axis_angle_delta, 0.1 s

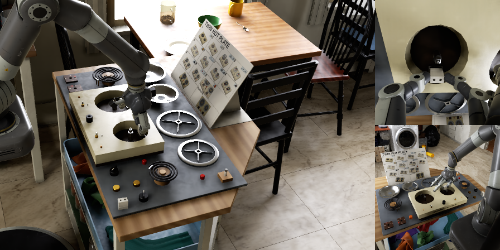R 538 -58 952, 13 9 -99, 3 99 10, 27, tips 0 -27 176, 30 115 164, 0 24 178, -30 116 164. Base. Camera -41 -1405 2050, 40 70 -59, 89 -45 8

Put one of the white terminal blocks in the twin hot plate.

position: 0.1 -0.1 -0.2; gripper: 1.2; thumb: 0.0 0.1 0.0; index: 0.0 0.0 0.0; middle: 0.0 -0.3 0.0; ring: 0.0 0.0 0.0
base: 0.0 0.0 0.0
